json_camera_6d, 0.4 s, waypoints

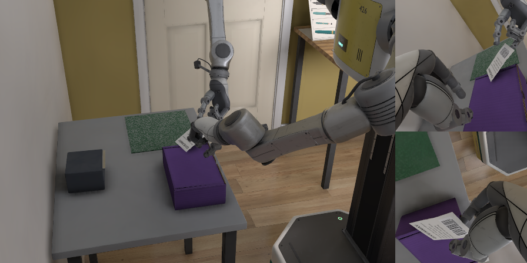R 18 -37 1535, -50 72 -47, 49 69 53, 12, tips 16 35 135, 16 78 135, 7 47 80, -11 43 71. L 16 48 1311, -20 66 73, 56 69 -47, 8, tips 16 -35 134, 17 -70 136, 7 -47 80, -11 -43 71. Base. Camera 898, 0 -86 -52
{"right": {"position": [0.018, -0.037, 1.535], "rotation": [-0.711, -0.034, 0.702, 0.492, 0.689, 0.532], "gripper": 0.012, "thumb": [0.016, 0.035, 0.135], "index": [0.016, 0.078, 0.135], "middle": [0.007, 0.047, 0.080], "ring": [-0.011, 0.043, 0.071]}, "left": {"position": [0.016, 0.048, 1.311], "rotation": [0.805, -0.311, 0.504, 0.558, 0.686, -0.468], "gripper": 0.008, "thumb": [0.016, -0.035, 0.134], "index": [0.017, -0.070, 0.136], "middle": [0.007, -0.047, 0.080], "ring": [-0.011, -0.043, 0.071]}, "base": [0.000, 0.000, 0.000]}

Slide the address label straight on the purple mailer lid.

{"right": {"position": [0.018, -0.037, 1.536], "rotation": [-0.715, -0.044, 0.698, 0.479, 0.695, 0.535], "gripper": 0.005, "thumb": [0.017, 0.041, 0.134], "index": [0.016, 0.077, 0.135], "middle": [0.006, 0.047, 0.080], "ring": [-0.011, 0.043, 0.071]}, "left": {"position": [-0.008, 0.058, 1.313], "rotation": [0.799, -0.319, 0.510, 0.568, 0.680, -0.464], "gripper": 0.001, "thumb": [0.016, -0.039, 0.134], "index": [0.017, -0.066, 0.136], "middle": [0.007, -0.047, 0.080], "ring": [-0.011, -0.043, 0.071]}, "base": [0.000, -0.001, 0.000]}
